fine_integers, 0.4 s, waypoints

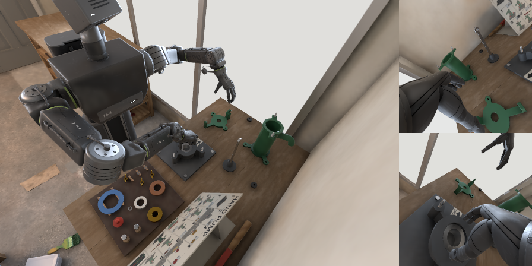R 327 176 83, 0 0 -100, 11 99 0, 64, tips 13 1 104, 20 77 105, 5 77 105, -9 34 55, -18 33 50. L 294 457 205, 0 0 -100, -100 0 0, 81, tips 13 10 103, 18 -89 104, 3 -89 105, -11 -90 102, -24 -88 86. Base. Camera 717 -216 839, -40 50 -77, 71 70 7
32744,17632,8326,1724,31323,32,6384,1253,100,10434,2013,7737,10509,509,7749,10491,-866,3405,5539,-1770,3302,4974,29443,45690,20517,22185,-22201,-4,8060,1262,1031,10331,1774,-8899,10427,335,-8948,10526,-1056,-9013,10209,-2367,-8785,8576,0,0,0

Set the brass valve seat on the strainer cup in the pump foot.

35197,12347,11921,5398,30906,-9,6378,1256,126,10437,2019,7743,10506,512,7764,10483,-870,3404,5538,-1784,3311,4914,29436,45668,20529,22184,-22199,2,8060,1262,1031,10331,1775,-8899,10427,334,-8948,10526,-1056,-9013,10209,-2367,-8785,8576,-2,-5,1
